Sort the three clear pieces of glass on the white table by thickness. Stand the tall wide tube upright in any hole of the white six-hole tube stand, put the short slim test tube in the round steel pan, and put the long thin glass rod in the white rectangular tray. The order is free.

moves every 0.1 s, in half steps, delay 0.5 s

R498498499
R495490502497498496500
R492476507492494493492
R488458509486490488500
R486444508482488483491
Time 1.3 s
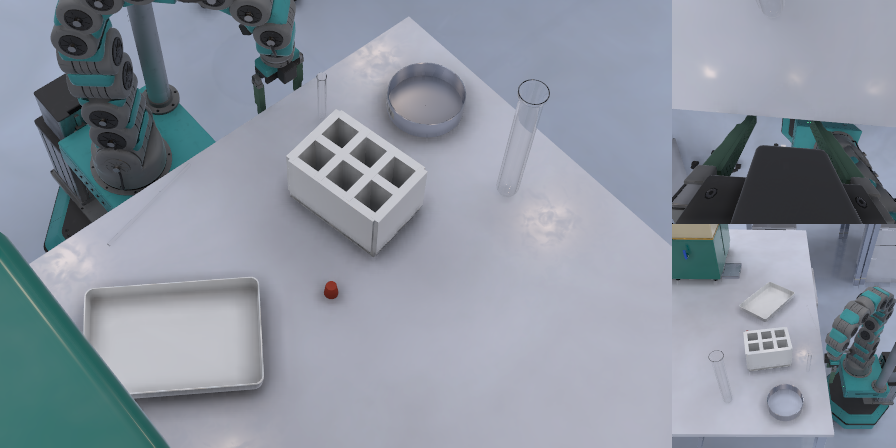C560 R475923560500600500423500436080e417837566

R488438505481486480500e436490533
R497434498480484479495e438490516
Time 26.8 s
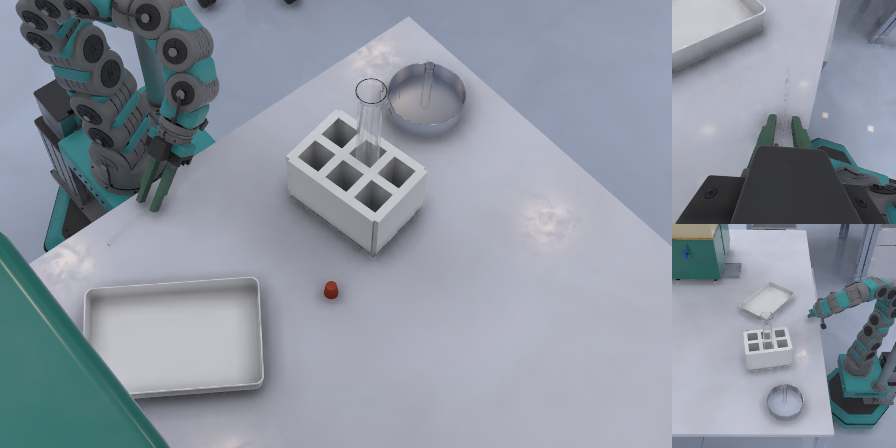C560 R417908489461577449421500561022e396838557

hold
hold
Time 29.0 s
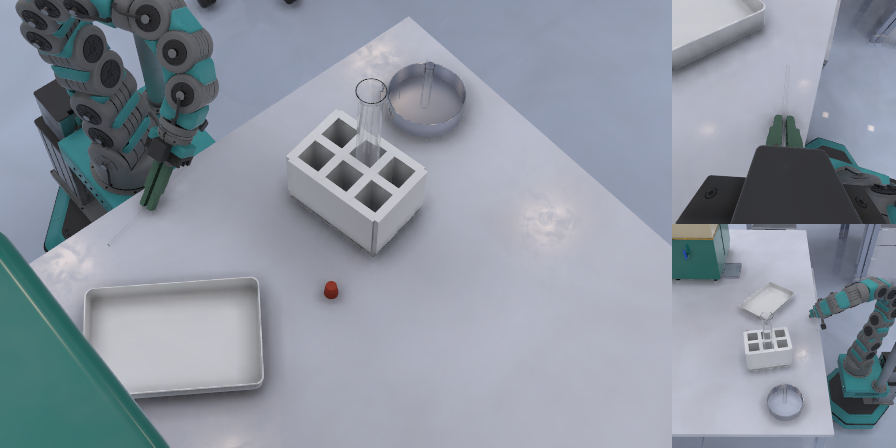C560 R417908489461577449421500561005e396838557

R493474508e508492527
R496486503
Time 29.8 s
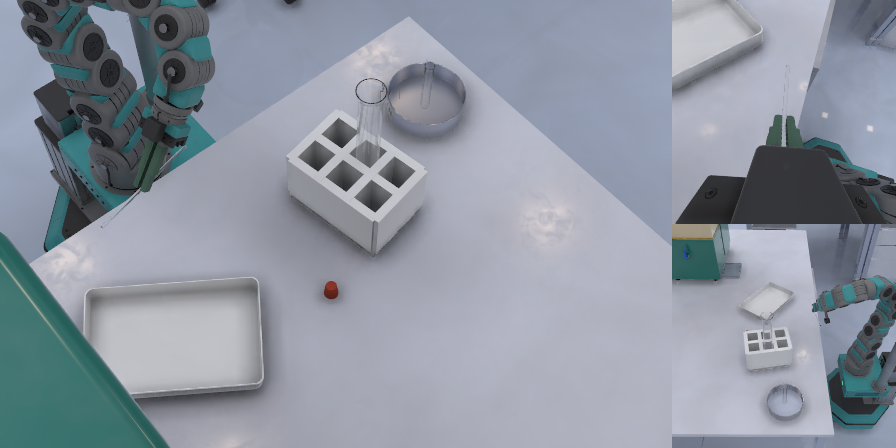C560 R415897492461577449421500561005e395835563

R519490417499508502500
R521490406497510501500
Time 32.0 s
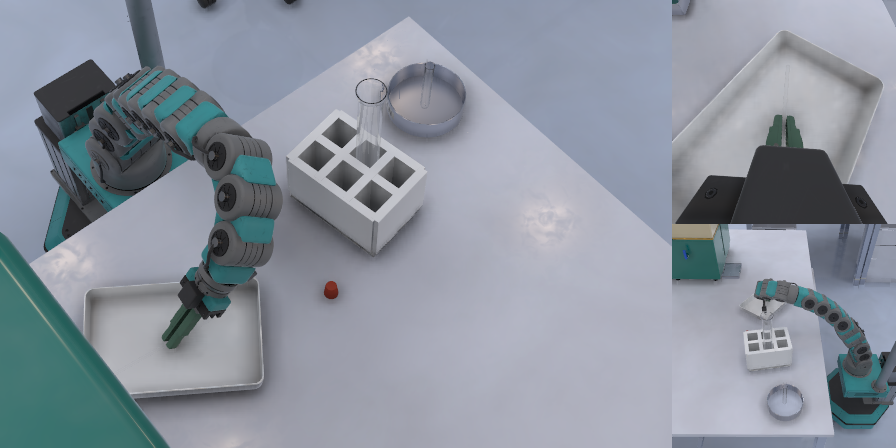C560 R432906420446576465445500584005e443857499

hold
R497498501
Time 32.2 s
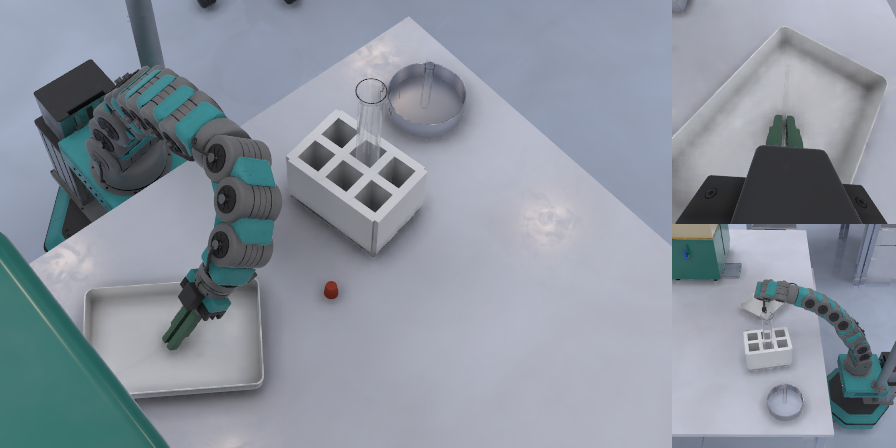C560 R432907420446577465445500584005e443857499

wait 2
R497498501500500500515
hold
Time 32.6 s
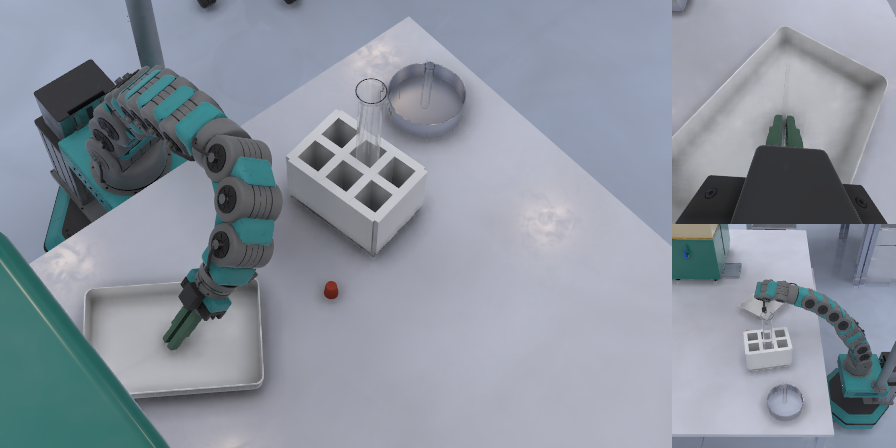C560 R432907420446577465445500583005e443857499

hold
R499498502
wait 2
R497496501
R497478505
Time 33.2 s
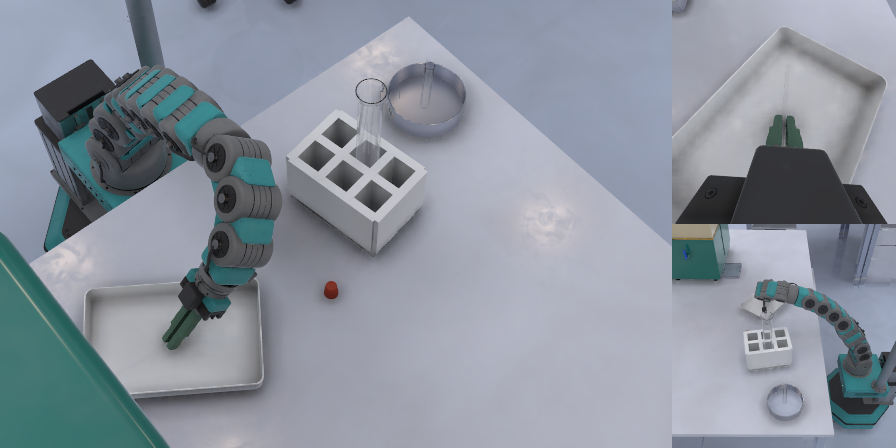C560 R432907420446577465445500583005e443857499

R495456513500500500514
R486440533
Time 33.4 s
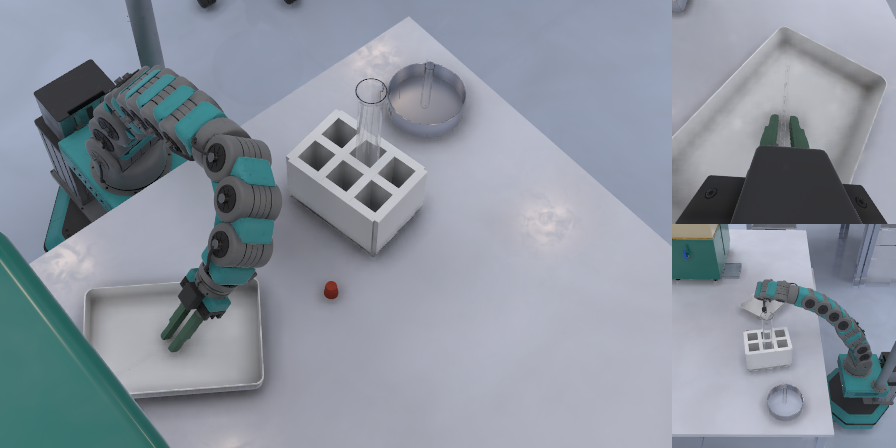C560 R432907421446577465445500583020e443856499

R477434556498500499532
R474436570
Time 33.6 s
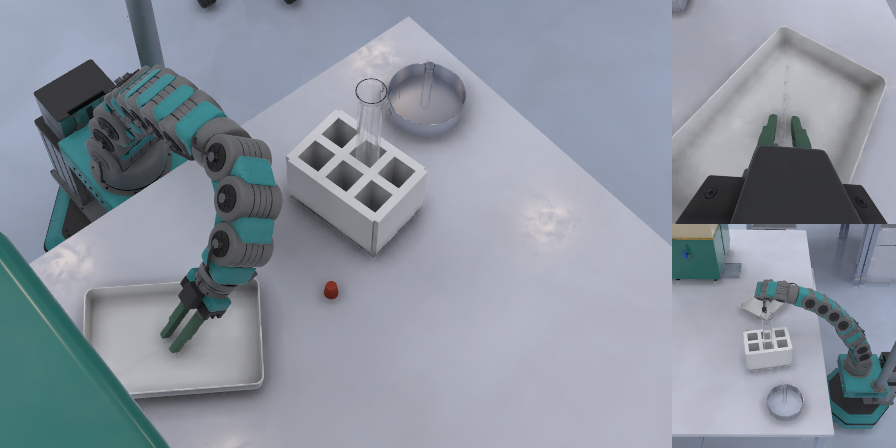C560 R432907421446577465445500583020e443856499

R473440572500502500530
R479456557
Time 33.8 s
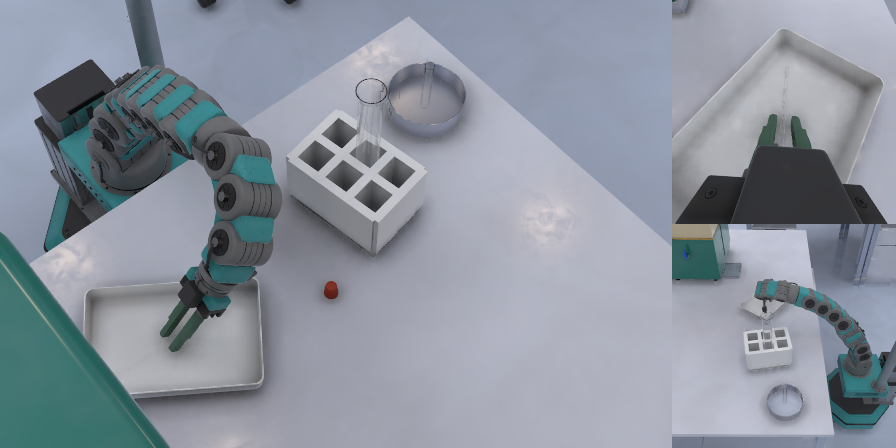C560 R432905421446577465445499583020e443856499

R486470538
R494486519
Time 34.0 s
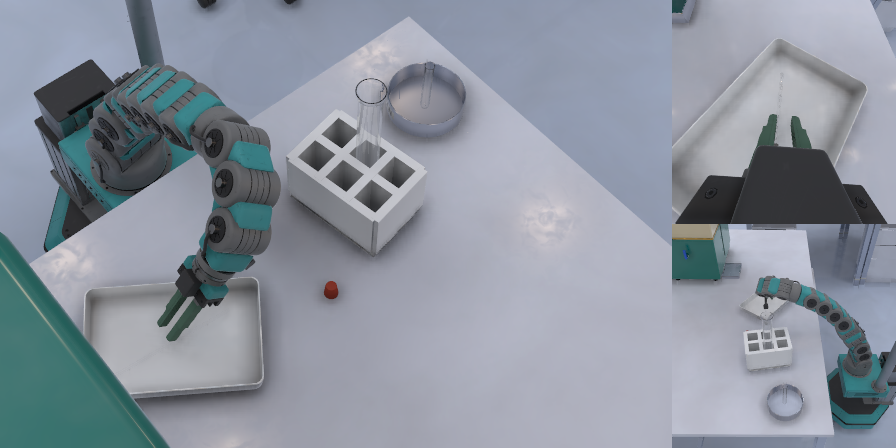C560 R431899424446577465445500583021e442853503

hold
hold
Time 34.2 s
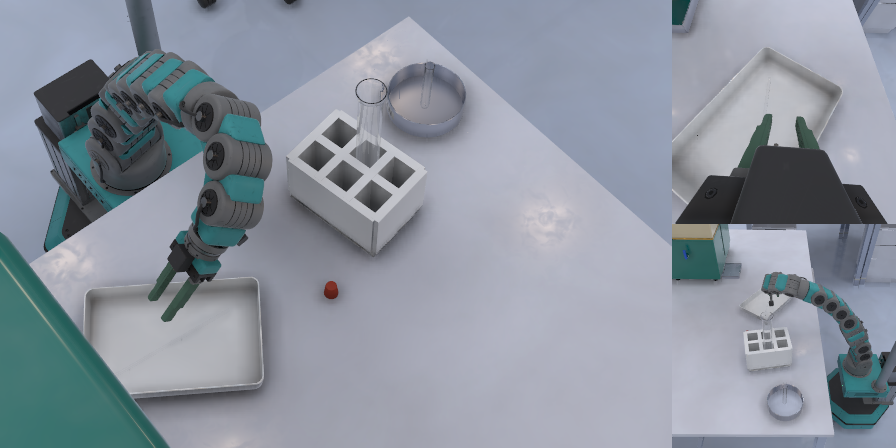C560 R428892432447576463444501583039e437847510

hold
hold
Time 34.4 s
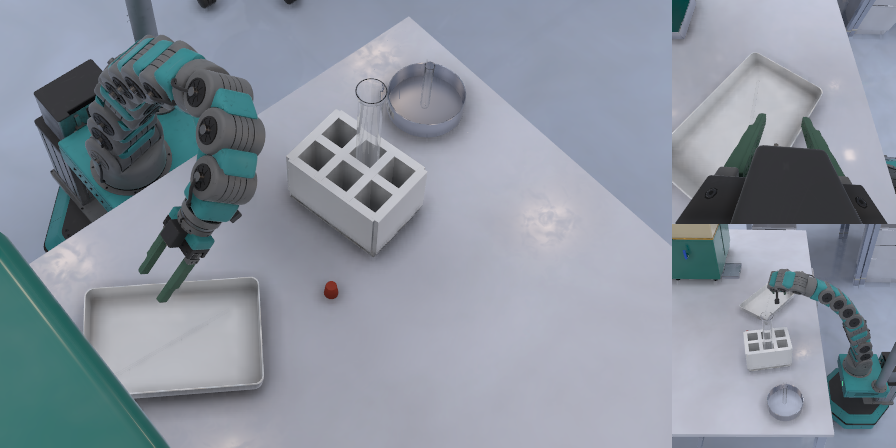C560 R426886439446576464445501583057e434843516

R497498501
hold
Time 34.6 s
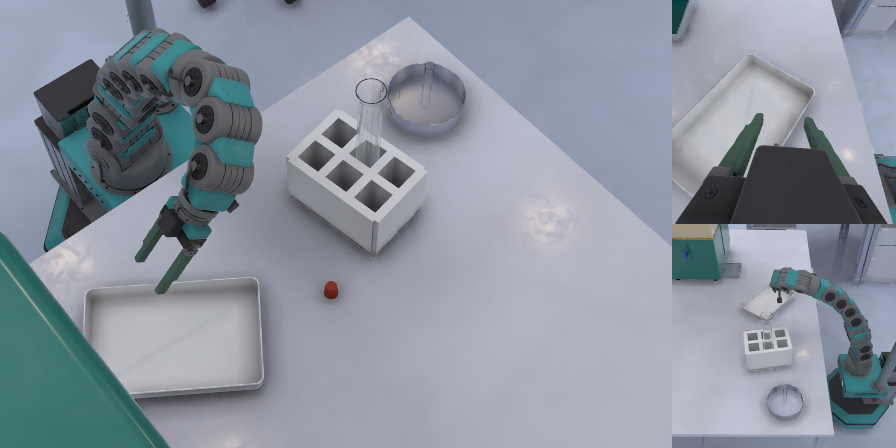C560 R425885441446576464445501584060e434842517

hold
hold
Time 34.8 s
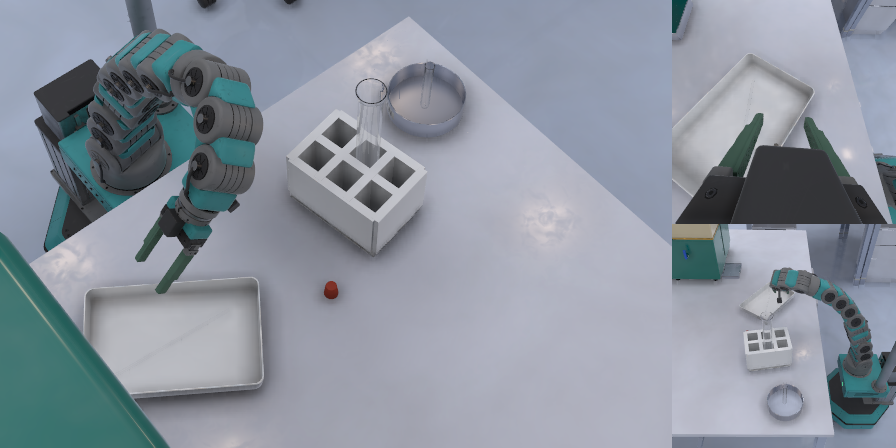C560 R426885441446576464445500584060e434842517

hold
hold
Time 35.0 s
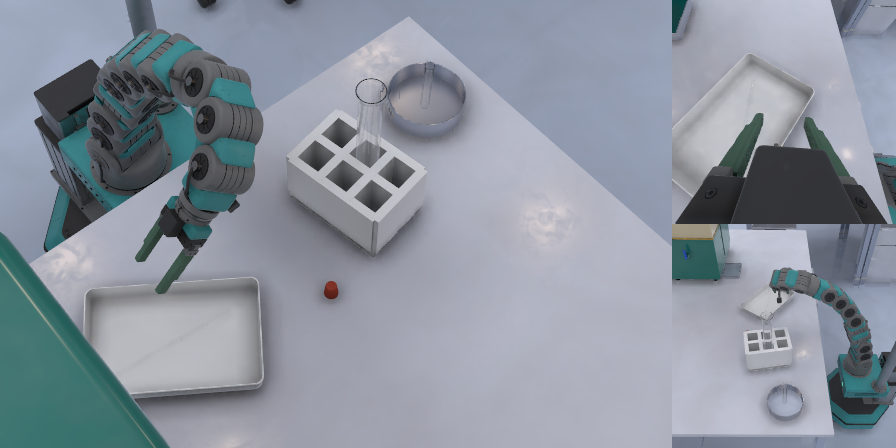C560 R425885441446576465445500584060e434842517

hold
hold
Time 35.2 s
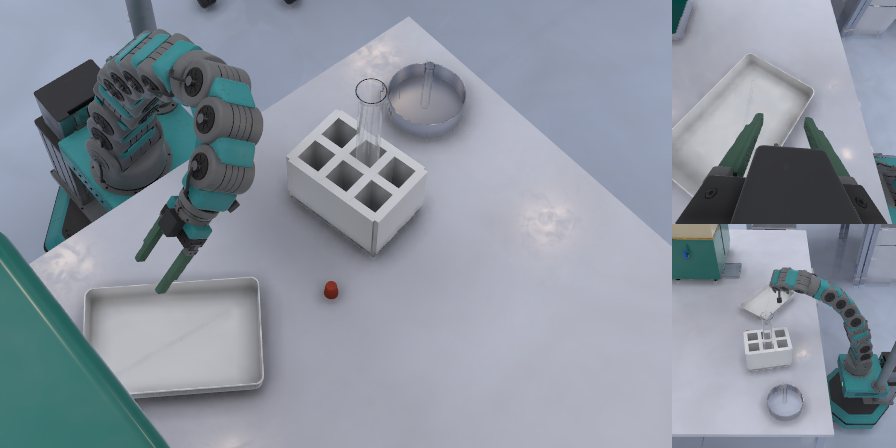C560 R425885441446576465445500584060e434842517

hold
hold
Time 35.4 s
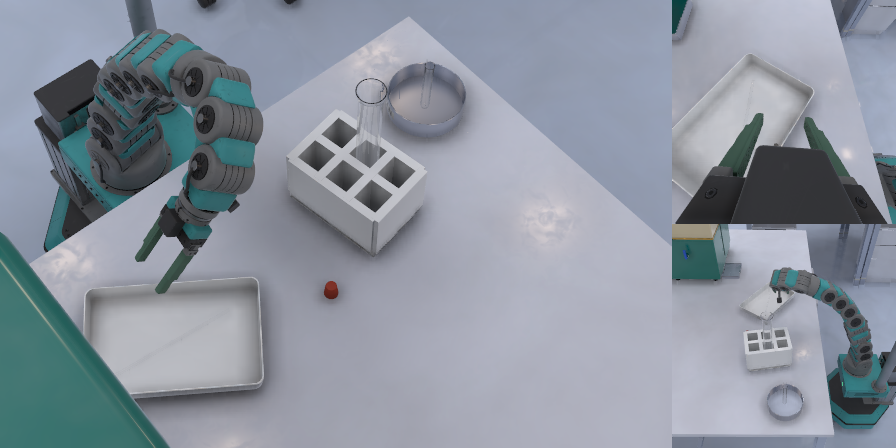C560 R425885441446576465445500584060e434842517

hold
hold
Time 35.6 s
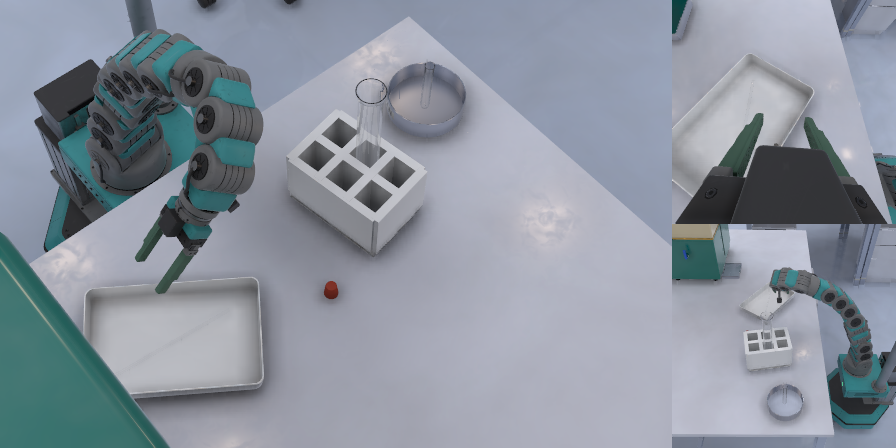C560 R425885441446576465445500584060e434842517

done
